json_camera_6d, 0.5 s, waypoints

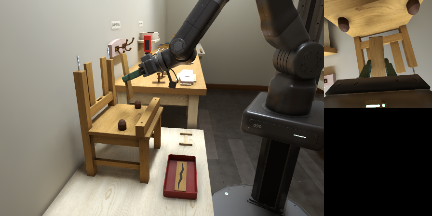R -123 -110 811, -89 35 29, -22 24 -95, 37. Base. Camera 531, 1 -93 -37
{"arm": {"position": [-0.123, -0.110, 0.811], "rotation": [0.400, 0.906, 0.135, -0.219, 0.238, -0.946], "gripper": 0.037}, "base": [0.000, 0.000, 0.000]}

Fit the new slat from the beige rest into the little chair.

{"arm": {"position": [-0.214, -0.113, 0.799], "rotation": [0.266, 0.915, 0.304, -0.171, 0.355, -0.919], "gripper": 0.020}, "base": [0.000, 0.000, 0.000]}
